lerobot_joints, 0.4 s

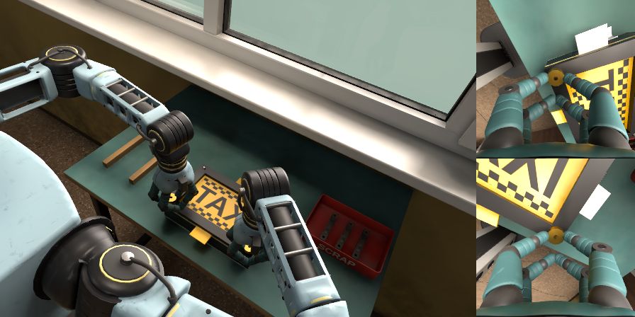R joints 68 88 -68 137 -91 91 -71, 331 -300 78, -1 0 -100, 50 -86 0, 19, tips 19 -17 130, 19 18 131, -19 4 126, -19 -6 126. L joints 89 3 -90 100 -91 90 78, 339 -87 77, 0 0 -100, 94 -33 0, 19, tips 18 17 130, 19 -18 131, -19 -6 126, -19 5 126. Torso joints 574. Base. Camera -11 -420 731, 62 32 -72, 55 -83 10
{"right_j1.pos": 67.6, "right_j2.pos": 87.6, "right_j3.pos": -67.9, "right_j4.pos": 137.0, "right_j5.pos": -91.0, "right_j6.pos": 90.8, "right_j7.pos": -71.0, "right_grip.pos": 17, "right_thumb_x.pos": 19.1, "right_thumb_y.pos": -16.9, "right_thumb_z.pos": 129.7, "right_index_x.pos": 18.6, "right_index_y.pos": 17.8, "right_index_z.pos": 130.9, "right_middle_x.pos": -18.6, "right_middle_y.pos": 3.7, "right_middle_z.pos": 125.7, "right_ring_x.pos": -18.6, "right_ring_y.pos": -6.3, "right_ring_z.pos": 126.4, "left_j1.pos": 89.3, "left_j2.pos": 2.6, "left_j3.pos": -90.0, "left_j4.pos": 99.7, "left_j5.pos": -91.0, "left_j6.pos": 89.8, "left_j7.pos": 77.6, "left_grip.pos": 17, "left_thumb_x.pos": 18.4, "left_thumb_y.pos": 17.5, "left_thumb_z.pos": 130.2, "left_index_x.pos": 18.6, "left_index_y.pos": -17.5, "left_index_z.pos": 130.6, "left_middle_x.pos": -18.6, "left_middle_y.pos": -5.5, "left_middle_z.pos": 126.0, "left_ring_x.pos": -18.6, "left_ring_y.pos": 5.3, "left_ring_z.pos": 125.9, "t1.pos": 574.1, "forward.pos": 0.0, "left.pos": 0.0, "turn_left.pos": 0.0}

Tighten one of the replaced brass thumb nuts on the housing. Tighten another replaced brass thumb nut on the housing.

{"right_j1.pos": 66.0, "right_j2.pos": 83.6, "right_j3.pos": -65.9, "right_j4.pos": 137.6, "right_j5.pos": -91.5, "right_j6.pos": 92.4, "right_j7.pos": -4.8, "right_grip.pos": 3, "right_thumb_x.pos": 18.1, "right_thumb_y.pos": -0.1, "right_thumb_z.pos": 122.8, "right_index_x.pos": 18.6, "right_index_y.pos": -11.2, "right_index_z.pos": 115.9, "right_middle_x.pos": -18.6, "right_middle_y.pos": -10.1, "right_middle_z.pos": 117.9, "right_ring_x.pos": -18.6, "right_ring_y.pos": 7.6, "right_ring_z.pos": 118.5, "left_j1.pos": 89.5, "left_j2.pos": 5.6, "left_j3.pos": -90.2, "left_j4.pos": 104.8, "left_j5.pos": -90.4, "left_j6.pos": 89.7, "left_j7.pos": 18.5, "left_grip.pos": 3, "left_thumb_x.pos": 18.4, "left_thumb_y.pos": 0.5, "left_thumb_z.pos": 123.2, "left_index_x.pos": 18.6, "left_index_y.pos": 8.4, "left_index_z.pos": 117.6, "left_middle_x.pos": -18.6, "left_middle_y.pos": 6.5, "left_middle_z.pos": 119.0, "left_ring_x.pos": -18.6, "left_ring_y.pos": -6.8, "left_ring_z.pos": 118.9, "t1.pos": 574.2, "forward.pos": 0.0, "left.pos": -0.1, "turn_left.pos": 0.0}
